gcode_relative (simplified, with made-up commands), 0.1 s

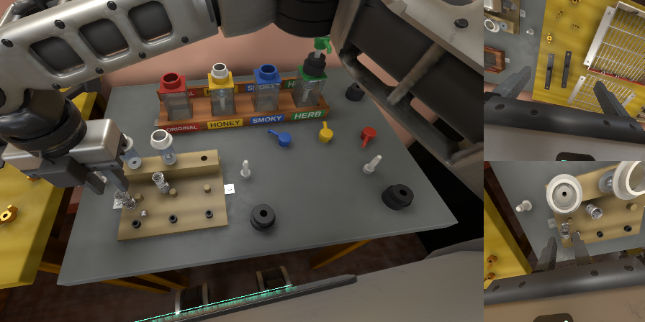R 315 161 893, 0 0 -100, -6 -100 0, 28. L 412 372 1106, 0 0 -100, 0 100 0, 110. Base. Head -11 56. Camera 110 -14 1210, 55 -11 -83, -20 -98 0

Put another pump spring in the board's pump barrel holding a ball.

T1 G91 G1 X0.3 Y-0.1 Z-1.7
